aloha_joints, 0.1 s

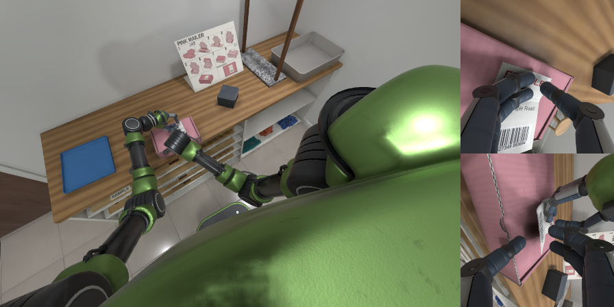R joints -33 7 108 -10 -102 33, 570 -5 917, 83 -4 -56, 56 -3 83, 29, tips 0 -23 145, 12 22 147, -12 23 147. L joints -8 26 72 66 -66 108, 685 -16 894, 20 -49 -85, 30 -79 53, 7, tips 0 12 145, 12 -11 147, -12 -12 147. Torso joints 609. Base. Camera 84 -30 1594, 38 -21 -90, -48 -87 0
[-0.131, 0.458, 1.261, 1.151, -1.150, 1.884, 0.05, 0.000, 0.012, 0.145, 0.012, -0.011, 0.147, -0.012, -0.012, 0.147, -0.576, 0.129, 1.893, -0.168, -1.788, 0.570, 0.23, 0.000, -0.023, 0.145, 0.012, 0.022, 0.147, -0.012, 0.023, 0.147, 0.609, 0.000, 0.000, 0.000]

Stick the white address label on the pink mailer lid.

[-0.130, 0.459, 1.234, 1.157, -1.144, 1.866, 0.18, 0.000, 0.012, 0.145, 0.012, -0.029, 0.152, -0.012, -0.026, 0.151, -0.576, 0.129, 1.892, -0.168, -1.789, 0.571, 0.23, 0.000, -0.024, 0.145, 0.012, 0.023, 0.147, -0.012, 0.023, 0.147, 0.609, 0.000, 0.000, 0.000]
